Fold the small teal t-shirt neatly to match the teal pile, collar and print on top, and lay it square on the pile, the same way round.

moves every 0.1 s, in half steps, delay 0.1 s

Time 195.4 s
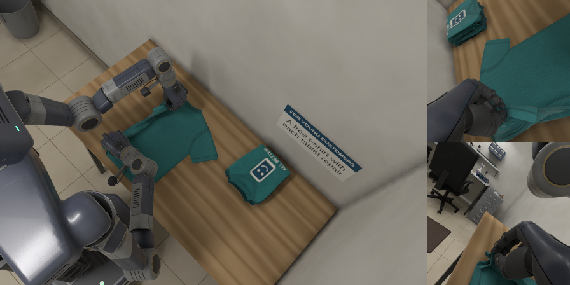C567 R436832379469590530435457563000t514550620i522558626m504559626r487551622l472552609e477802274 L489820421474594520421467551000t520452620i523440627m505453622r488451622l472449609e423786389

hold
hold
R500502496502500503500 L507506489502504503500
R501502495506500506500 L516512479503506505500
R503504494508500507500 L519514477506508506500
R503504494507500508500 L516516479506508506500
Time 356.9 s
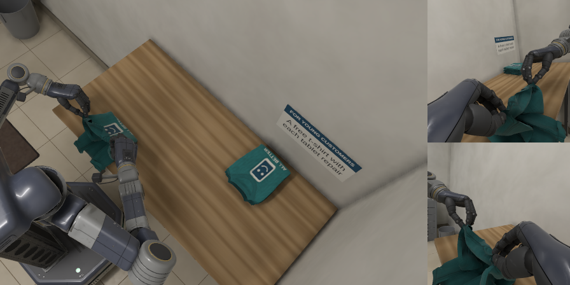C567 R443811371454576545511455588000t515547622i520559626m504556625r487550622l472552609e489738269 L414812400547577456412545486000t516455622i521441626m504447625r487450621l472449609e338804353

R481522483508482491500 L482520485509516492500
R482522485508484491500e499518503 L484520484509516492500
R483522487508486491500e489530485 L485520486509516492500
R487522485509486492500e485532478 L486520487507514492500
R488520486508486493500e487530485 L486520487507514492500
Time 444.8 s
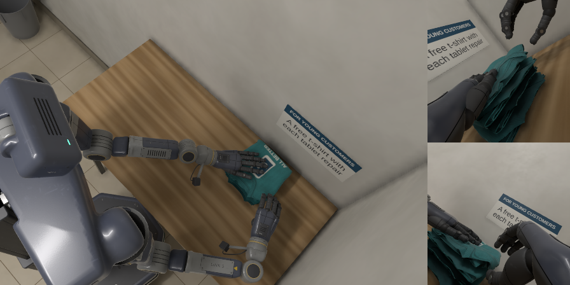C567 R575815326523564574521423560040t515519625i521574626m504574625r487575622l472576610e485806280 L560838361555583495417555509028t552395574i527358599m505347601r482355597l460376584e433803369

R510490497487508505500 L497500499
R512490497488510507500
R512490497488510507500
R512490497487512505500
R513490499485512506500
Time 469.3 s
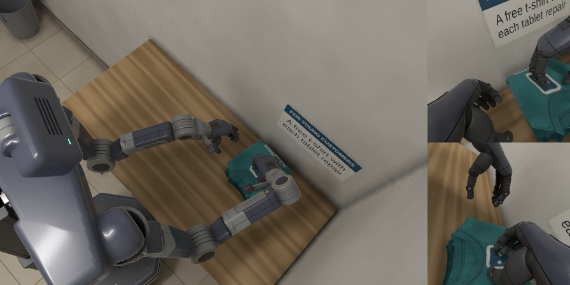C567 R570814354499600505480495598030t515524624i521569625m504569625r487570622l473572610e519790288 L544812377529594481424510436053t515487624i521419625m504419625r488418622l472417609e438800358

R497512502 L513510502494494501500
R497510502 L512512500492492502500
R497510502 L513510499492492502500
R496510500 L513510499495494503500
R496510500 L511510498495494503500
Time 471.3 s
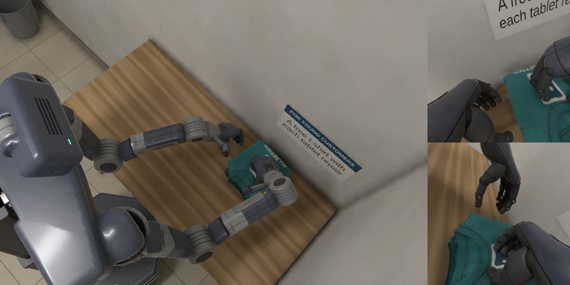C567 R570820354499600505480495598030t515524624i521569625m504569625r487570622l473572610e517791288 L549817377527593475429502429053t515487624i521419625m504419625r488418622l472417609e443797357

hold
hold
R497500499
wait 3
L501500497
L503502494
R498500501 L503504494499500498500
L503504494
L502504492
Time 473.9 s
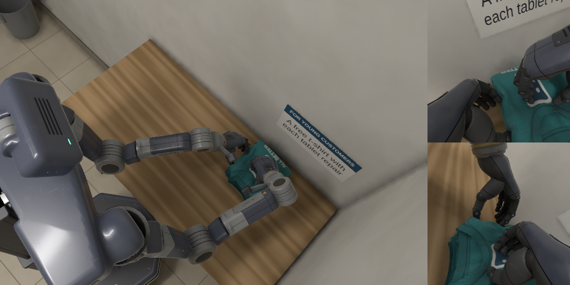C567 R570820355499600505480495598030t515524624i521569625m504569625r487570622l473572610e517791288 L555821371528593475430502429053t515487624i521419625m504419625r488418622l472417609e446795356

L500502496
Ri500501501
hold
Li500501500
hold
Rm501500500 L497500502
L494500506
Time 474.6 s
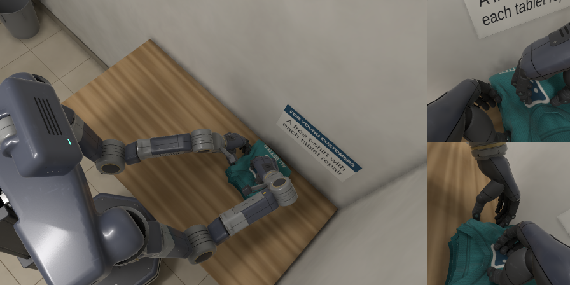C567 R570820355499600505480495598030t515524624i521570626m504570625r487570622l473572610e517791288 L556822370528593475430502429053t515487624i521419625m504419625r488418622l472417609e446795356

Ri500500499 L491500508
L489500509
L488498511
L486498512
Rm499500500 L484500516
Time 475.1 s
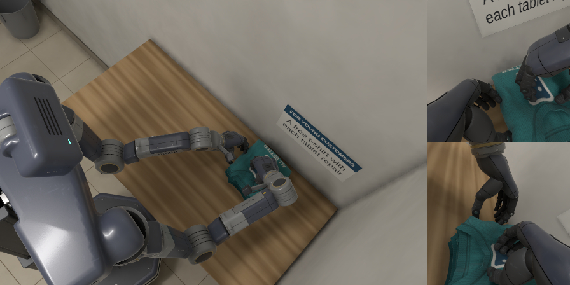C567 R570820355499600505480495598030t515524624i521569625m505570625r487570622l473572610e517791288 L554822372528593475430502429053t515487624i521420625m504419625r488418622l472417609e445796356

L482500517
L480498518
L480500521
L480500521
L488500511
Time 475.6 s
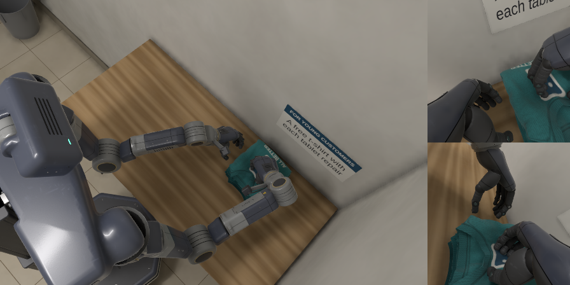C567 R570820355499600505480495598030t515524624i521569625m504569625r487570622l473572610e517791288 L549822377528593475430502429053t515487624i521420625m504419625r488418622l472417609e441799358

Ri500500501 L495500503
R497500499
L497498499
Rt500500501
hold
Rm501500501
hold
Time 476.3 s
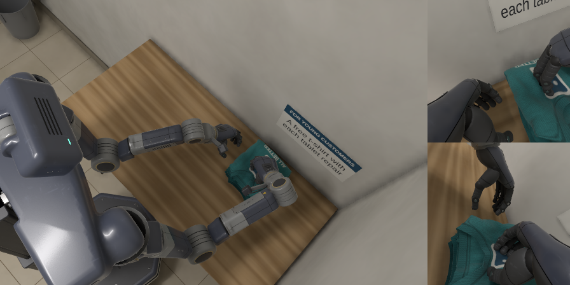C567 R570820355499600505480495598030t515525625i521569626m504569626r487570622l473572610e517791288 L548822378528593475430502429053t515487624i521420625m504419625r488418622l472417609e441799358

Ri500500499
Rt500499499
hold
Rm500501499
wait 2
Rm499501500
Rt500504499i500499500m499500500r500495500l500495500
R498494501t501510498i500496499m500498499 L495494503
R498486501t501515497i500494499m500496500 L491490505
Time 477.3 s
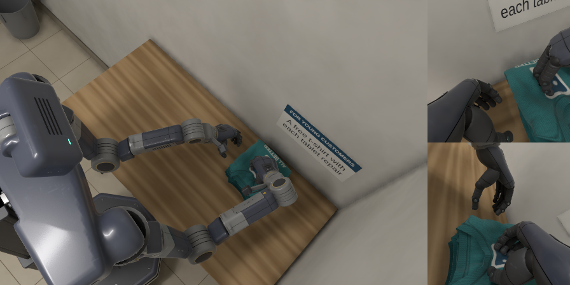C567 R570820354499600505480495598026t515527623i521568625m504569625r487566622l473569610e517791288 L548822378528593475430502429053t515487624i521420625m504419625r488418622l472417609e441799358

R497482502t501511498m500497500 L491490505
R496482500t500504499m500498500r500499500l500498500 L491490505
R497482499t499487503i500505502m500503501r500505500l500504500 L491488505
R497482499 L490486503t500503500i500497500m500497500r500498500l500497500
R498482501i500505501 L490486503
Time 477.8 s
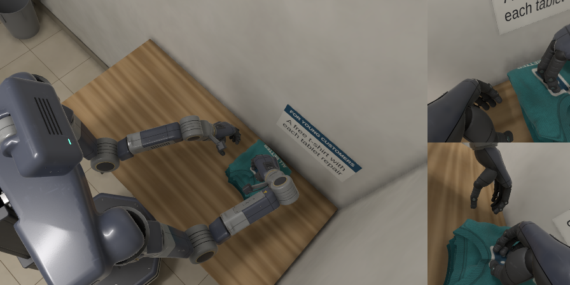C567 R570816355499600505480495598025t515528624i521568626m504569625r487568622l473570610e519790288 L546819380528593475430502429053t515487624i521419625m504419625r488418622l472416609e440799358

R498482501t500494501i500503500m500503500r500503500l500504500 L489486502t500504500i500496500m500496500r500497500l500497500
R498482501t500496500i500503500m500503500r500503500l500504500 L492486502t500504500i500496500m500497500r500496500l501500501
R496482500l500503500 L491486501m500497500r500496500l500497500
R496482498503504501500t500496500i500504500m500504500r500504500l500504500 L490484499503504498500t500504500i500496500m500496500r500496500l500496499
R495482496504508500500m500502500l500502500 L489484497506508499500i500497500r500497500l500497499
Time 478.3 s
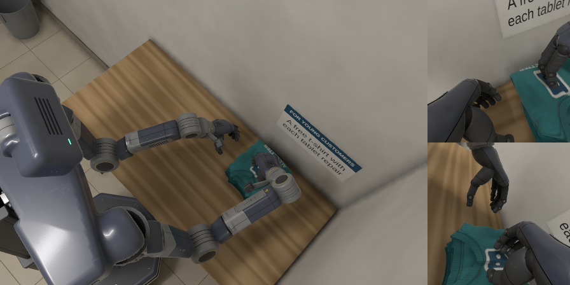C567 R570811354498600506482493598038t515520625i521573626m504573625r487574622l472576610e520789288 L544815380528593476428504430066t515493624i521413625m504413625r488412622l472410609e440799359

R493482492504510500500t500494500i500506500m500505500r500506499l500505500 L486482496509508499500t500505500i500495500m500495500r500496500l500496499
R494480490504510500500t500497500i500503500m500502500r500502499l500502500 L484480496509508499500i500497500m500497500l500498500
R493480488504510500500t500494500i500506500m500506500r500506500l500506500 L483480494509508499500t500505500i500495500m500495500r500495500l500496498
R492480486504510500500t500498500i500502500m500503500r500502500l500503499 L483480491509508499500i500497500
R491480484504510500500t500494500i500506500m500507500r500507500l500506500 L482478489509508499500t500505500i500495500m500495500r500495500l500494498
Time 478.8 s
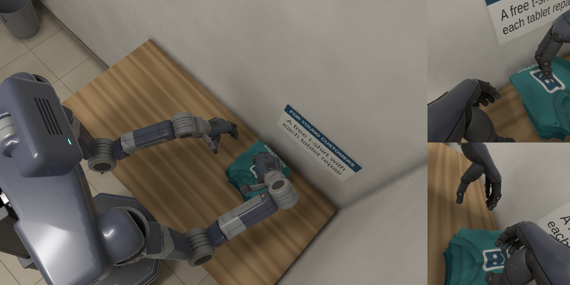C567 R569806352500599511491489599049t515515625i521579626m504579626r487580622l472582610e517792286 L541810378527595481424509436077t515499624i521407625m504407625r488407622l473408608e438800359

R490480483504510500500t500497500i500502500m500503500r500502500l500502500 L480478489509508499500
R490482483503510501500t500493500i500507500m500506500r500507500l500506500 L480478489509508499500t500505500i500495500m500495500r500495500l499493497
R491480480503510501500t500497500i500503500m500502500r500503500l500502500 L480480486509508499500
R491482480504510500500t500493500i500507500m500507500r500507500l500506499 L480480486507508500500t500505500i500495500m500495500r500495500l499495497
R489484481504510500500t500496500i500503500m500504500r500503500l500503499 L481480488507508500500
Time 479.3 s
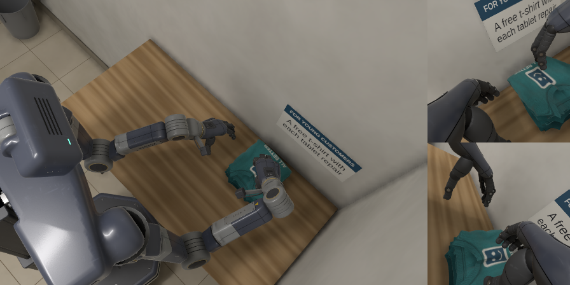C567 R567801346501599515502485599065t514507625i521587626m504587626r487588622l472590609e513795283 L535804375526596488419515444093t515507624i521399625m504400625r487399622l472402606e435802359

R489484481504508500500t500493500i500506500m500507500r500506500l500505498 L481482488509508499500t501505499i500496499m500495500r500495500l500495497
R489484481504508500500l500504499 L483484487508508498500i500497499m500496500
R490484483504510500500t501494500i500506500m500506500r500506500l500505498 L485484486508506498500t500504499i500496499m500496500r500496500l499494497
R490486483504510500500t501495500i500505500m500505500r500505500 L485484486508506498500m500497500
R491488480504508500500t500494500i500506500m500505500r500506500l500505498 L485486486506506499500
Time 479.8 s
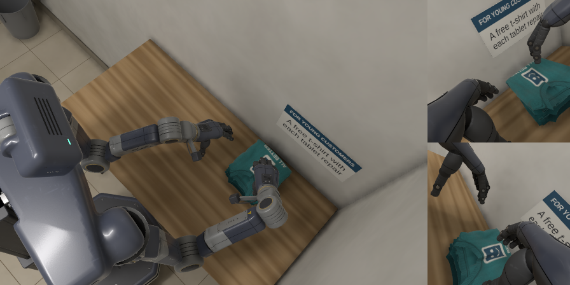C567 R565797342502598519510481598080t515499625i521594626m504595626r487595622l472595607e509797281 L532800371527596493416520450096t515512623i521394624m504394625r487394622l472398603e433803359

R489486481504508500500t500495500i500505500m500505500r501505500 L484486488506506499500l500498499
R487486482504508500500t500495500i500505500m500505500r501505500l500504498 L484486488508506498500
R488488479503510498500t500495499i500505499m500506499r500505500l500504498 L485486486508504498500
R490488478505510497500t500496499m500505500r500505500 L485486486508504498500
R488488479506508499500t500496499i500503499m500505500r500505500l500505497 L485486486506506499500
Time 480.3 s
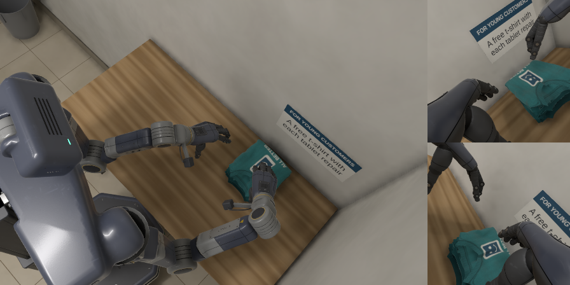C567 R563794336506597523518476595095t515491624i521601626m504603625r488603622l472601604e504800280 L529797368528596499414525456096t515512623i521394624m504394625r487394622l472396602e430803358

R487488477504508500500t500496499i500505498r500504500 L485488486506506499500
R487488477504508500500 L485488486508506498500
R487488477504508500500 L483488487508506498500
R487490477504510500500 L483488487508506498500
R487490477503510498500 L483488487507506496500
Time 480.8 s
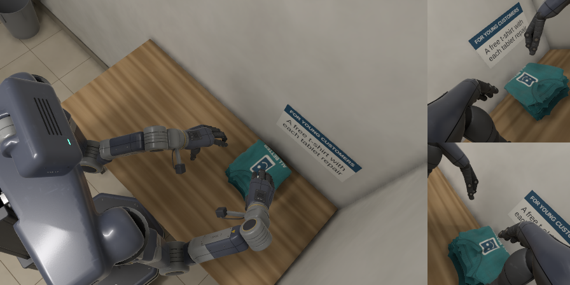C567 R560791330508596527526471592096t515488623i521601626m503606625r488607622l473602604e499802278 L525794364530595504412529463096t515512623i521394624m504394625r487394622l472396602e428804358

R486490476503508498500 L483490487505504497500
R486490476506508499500 L485490486506504499500
R486492476506508499500 L484490484508506498500
R487492473504508500500 L484490484508506498500
R486492476504508500500 L485492486506506499500
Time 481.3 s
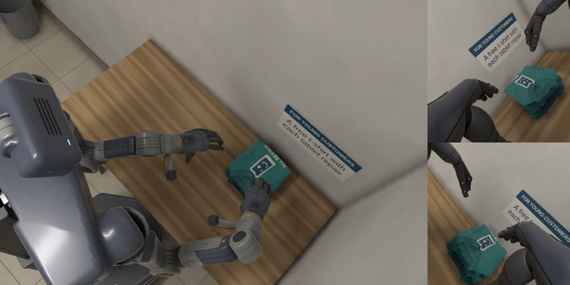C567 R557789323512594531533467588096t515488623i521601626m503606625r488607622l473602604e493804278 L521791360532594509411534469096t515512623i521394624m504394625r487394622l472396602e425805359

R492494486502506499500 L489496493
R495498496 L495498499502500499500
hold
hold
hold
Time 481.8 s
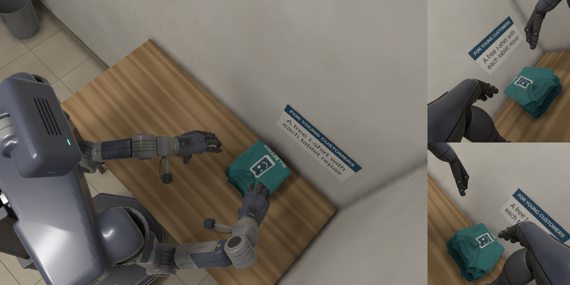C567 R556788321513594532535466587096t515488623i521601626m503606625r488607622l473602604e492805278 L520791359533594511411534471096t515512623i521394624m504394625r487394622l472396602e424805359

hold
hold
hold
hold
hold
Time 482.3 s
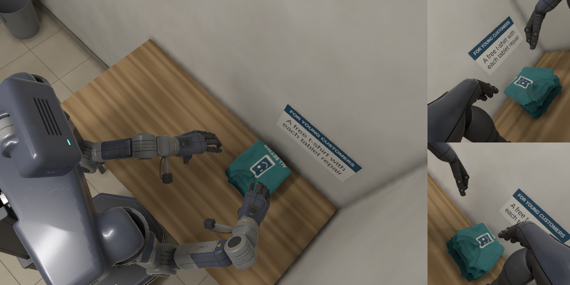C567 R556788321513594532535466587096t515488623i521601626m503606625r488607622l473602604e492805278 L520791359533594511411534471096t515512623i521394624m504394625r487394622l472396602e425805359

hold
hold
hold
hold
hold
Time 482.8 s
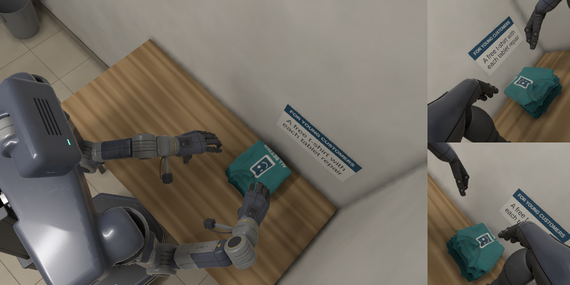C567 R556788321513594532535466587096t515488623i521601626m503606625r488607622l473602604e492805278 L520791359533594511411534471096t515512623i521394624m504394625r487394622l472396602e425805359

done
